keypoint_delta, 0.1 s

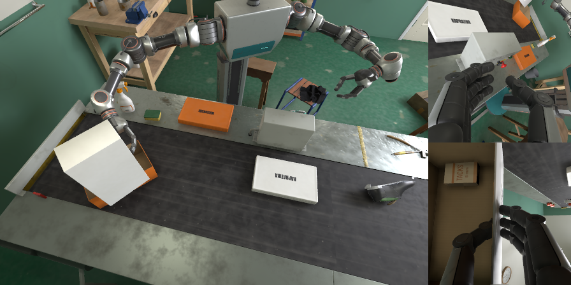R -344 738 457, 50 48 -73, 81 5 58, 0, tips 0 -9 144, 23 7 146, 0 6 145, -23 5 145. L 622 721 786, -81 54 -23, -54 -54 64, 19, tips 0 19 145, 23 -18 147, 0 -18 147, -23 -18 147. Base. Camera 1038, 0 83 56, 100 0 0

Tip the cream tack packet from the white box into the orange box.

R479519526512463487512463488t500523487i500489495m500489495r500489495 L500501501498497502503502496t500501500i500500500m500499500r500500500 B500500500
